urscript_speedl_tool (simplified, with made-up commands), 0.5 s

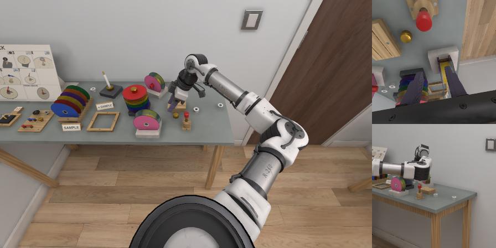R -69 479 517, -47 88 -1, 3 1 -100, 41. Base. Camera 619, 0 76 65, 100 0 0

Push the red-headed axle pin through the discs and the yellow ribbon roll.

speedl(in_tool([0.163, -0.009, -0.073, -0.05, -0.76, -0.05]), a=5)
rq_move(148)
set_base([0.000, 0.000, 0.000])
